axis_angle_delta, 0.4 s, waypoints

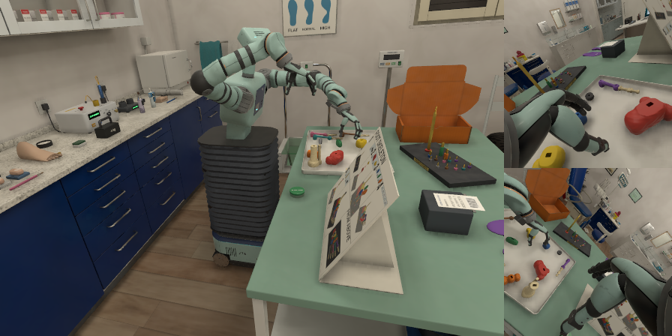R 391 -402 338, 0 0 -100, 100 0 0, 81, tips 13 -10 103, 18 89 104, 3 90 105. L 578 -195 93, -15 -38 -91, -93 37 0, 55, tips 13 -5 105, 18 -73 105, 3 -73 105. Base. Camera 556 -1564 600, -28 86 -44, 96 27 -8

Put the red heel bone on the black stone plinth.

right position: 0.0 0.0 0.0; rotation: -0.96 0.27 -0.08 0.1
left position: -1.9 -3.6 1.0; gripper: 5.5; thumb: 0.0 0.0 0.0; index: 0.0 0.0 0.0; middle: 0.0 0.0 0.0
base: 0.0 0.0 0.0
